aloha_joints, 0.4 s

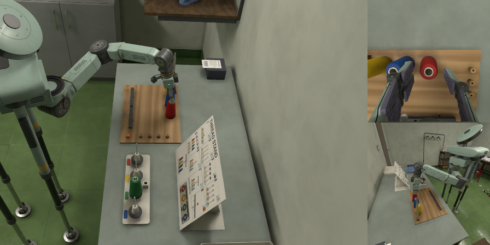R joints -43 98 73 95 87 96 148, 786 -64 957, 19 -7 -98, -36 -93 0, 56. Torso joints 615. Base. Camera 230 -1210 2187, 33 58 -74, 91 -41 8
[-0.742, 1.714, 1.282, 1.650, 1.514, 1.669, 2.575, 0.47, 0.615, 0.000, 0.000, 0.000]

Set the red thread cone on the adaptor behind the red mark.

[-0.753, 1.676, 1.321, 1.684, 1.551, 1.632, 2.563, 0.47, 0.615, 0.000, 0.000, 0.000]
